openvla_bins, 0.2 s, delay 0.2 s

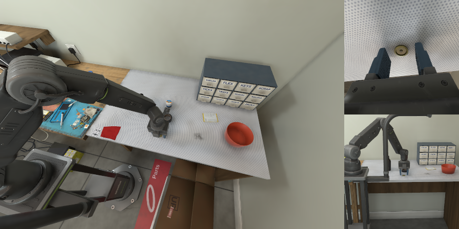R -67 104 632, 0 54 84, 97 19 -12, 48. Camera 1373, 0 -54 -84

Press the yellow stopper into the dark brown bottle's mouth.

128 128 129 128 128 128 38
